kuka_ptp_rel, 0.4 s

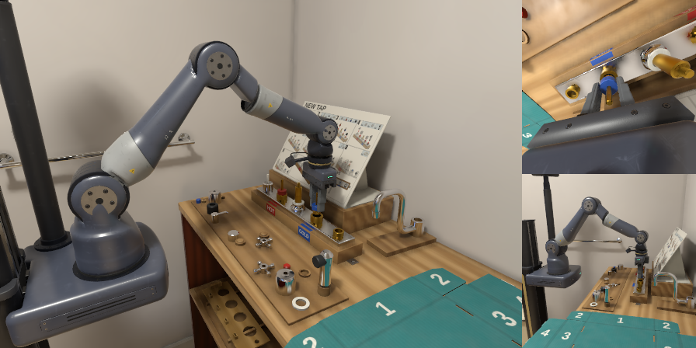R joints 5 51 64 0 65 2, 615 -53 104, 0 0 -100, 13 99 0, 30. Torso joints 550. Base. Camera 51 -730 510, 46 82 -34, 87 -49 -1

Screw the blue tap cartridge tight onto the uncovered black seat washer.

PTP_REL {A1 0.02, A2 0.58, A3 0.22, A4 0.00, A5 -0.80, A6 -0.02}
GRIP(0.6)
